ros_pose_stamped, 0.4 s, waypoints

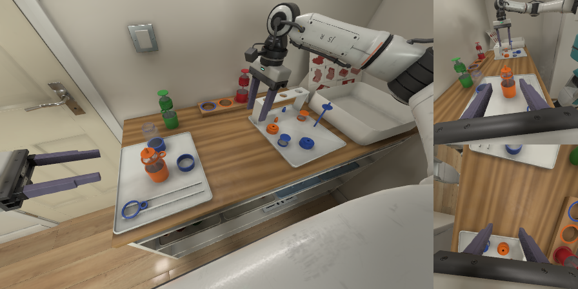R 512 -317 1020, -1 6 -100, 100 7 0, 68. L 451 203 1021, 14 -94 -32, -99 -15 0, 72. Base. Head -20 49. Camera 143 -27 1341, 62 -23 -75, -34 -94 0
right_pose: {position: {x: 0.5115, y: -0.3171, z: 1.0195}, orientation: {x: -0.683, y: -0.730, z: -0.019, w: 0.023}}
right_gripper: {position: 0.0683}
left_pose: {position: {x: 0.4514, y: 0.2027, z: 1.0209}, orientation: {x: 0.616, y: -0.529, z: 0.442, w: 0.382}}
left_gripper: {position: 0.0719}
base: {forward: 0.0000, left: 0.0000, turn_left: 0.000}
head: {pan: -0.351, tilt: 0.849}

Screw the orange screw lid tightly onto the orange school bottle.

right_pose: {position: {x: 0.5253, y: -0.4276, z: 0.9835}, orientation: {x: -0.506, y: -0.863, z: -0.004, w: 0.005}}
left_pose: {position: {x: 0.4514, y: 0.2027, z: 1.0208}, orientation: {x: 0.616, y: -0.529, z: 0.442, w: 0.382}}
base: {forward: 0.0000, left: 0.0001, turn_left: 0.000}
